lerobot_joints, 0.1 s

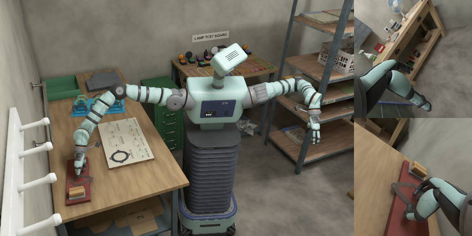R joints 17 110 -63 69 0 31 100, 361 -726 33, 0 0 -100, 97 -23 0, 13, tips 14 21 90, 15 57 92, 5 36 62. L joints -49 70 70 133 108 -76 38, 322 458 178, 0 0 -100, -100 0 0, 81, tips 13 10 103, 18 -89 104, 3 -89 105. Torso joints 168. Base. Camera 1547 -346 1126, -84 7 -54, 8 100 1
{"right_j1.pos": 17.4, "right_j2.pos": 110.3, "right_j3.pos": -62.5, "right_j4.pos": 69.3, "right_j5.pos": 0.4, "right_j6.pos": 31.4, "right_j7.pos": 99.6, "right_grip.pos": 16, "right_thumb_x.pos": 14.4, "right_thumb_y.pos": 21.0, "right_thumb_z.pos": 90.0, "right_index_x.pos": 14.6, "right_index_y.pos": 57.2, "right_index_z.pos": 91.5, "right_middle_x.pos": 5.3, "right_middle_y.pos": 36.4, "right_middle_z.pos": 62.0, "left_j1.pos": -48.9, "left_j2.pos": 70.3, "left_j3.pos": 70.4, "left_j4.pos": 133.0, "left_j5.pos": 108.4, "left_j6.pos": -76.5, "left_j7.pos": 38.1, "left_grip.pos": 100, "left_thumb_x.pos": 12.7, "left_thumb_y.pos": 10.3, "left_thumb_z.pos": 103.3, "left_index_x.pos": 17.8, "left_index_y.pos": -89.0, "left_index_z.pos": 104.3, "left_middle_x.pos": 3.4, "left_middle_y.pos": -89.5, "left_middle_z.pos": 105.3, "t1.pos": 168.4, "forward.pos": 0.0, "left.pos": 0.0, "turn_left.pos": 0.0}

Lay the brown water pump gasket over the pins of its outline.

{"right_j1.pos": 17.6, "right_j2.pos": 109.4, "right_j3.pos": -62.4, "right_j4.pos": 68.5, "right_j5.pos": -0.1, "right_j6.pos": 31.2, "right_j7.pos": 99.5, "right_grip.pos": 17, "right_thumb_x.pos": 14.4, "right_thumb_y.pos": 20.8, "right_thumb_z.pos": 90.0, "right_index_x.pos": 14.6, "right_index_y.pos": 57.3, "right_index_z.pos": 91.5, "right_middle_x.pos": 5.3, "right_middle_y.pos": 36.4, "right_middle_z.pos": 62.1, "left_j1.pos": -48.9, "left_j2.pos": 70.3, "left_j3.pos": 70.4, "left_j4.pos": 133.0, "left_j5.pos": 108.4, "left_j6.pos": -76.5, "left_j7.pos": 38.1, "left_grip.pos": 100, "left_thumb_x.pos": 12.7, "left_thumb_y.pos": 10.3, "left_thumb_z.pos": 103.3, "left_index_x.pos": 17.8, "left_index_y.pos": -89.0, "left_index_z.pos": 104.3, "left_middle_x.pos": 3.4, "left_middle_y.pos": -89.5, "left_middle_z.pos": 105.3, "t1.pos": 168.5, "forward.pos": -0.1, "left.pos": 0.0, "turn_left.pos": 0.0}
